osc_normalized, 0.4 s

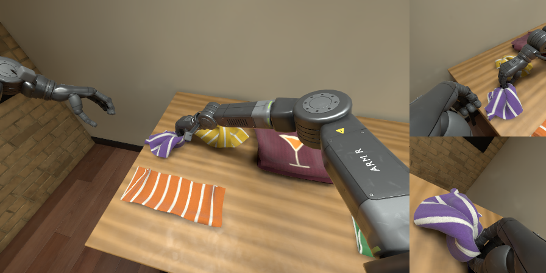R 583 81 818, 6 9 -99, 58 81 11, 0, tips 16 41 124, 21 58 124, 3 52 126, -12 51 122, -28 53 109. L 519 330 1002, -25 -40 -88, -85 53 0, 53, tips 15 -13 124, 21 -81 125, 4 -81 125, -12 -81 122, -28 -83 109. Base. Head 0 46. Camera 108 -11 1374, 66 1 -76, 0 -100 -1

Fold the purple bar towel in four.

[0.000, 0.006, 0.147, -0.024, 0.015, 0.001, 1.00, 0.000, 0.000, 0.000, 0.000, 0.000, 0.000, 0.000, 0.000, 0.000, 0.000, 0.000, 0.000, 0.000, 0.000, 0.000, 0.002, 0.000, -0.001, 0.000, 0.000, 0.000, -0.12, 0.000, 0.000, 0.000, 0.000, 0.000, 0.000, 0.000, 0.000, 0.000, 0.000, 0.000, 0.000, 0.000, 0.000, 0.000, 0.000, 0.000, 0.000, 0.000, 0.000]
